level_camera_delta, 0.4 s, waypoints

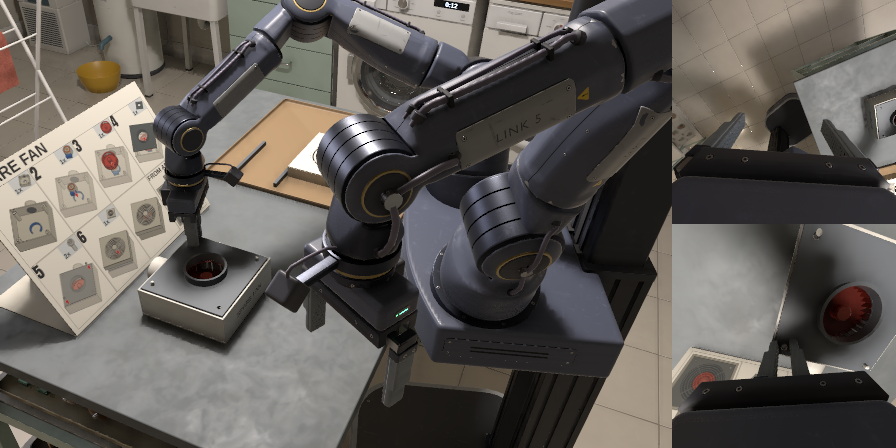R -240 729 891, 0 100 0, -4 0 -100, 16. L 34 484 409, 0 100 0, -64 0 77, 110. Base. Camera 805, 2 61 79, 100 -4 0

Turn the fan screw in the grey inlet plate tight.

R500500500500500500484 L500500500500500499500 B500500500
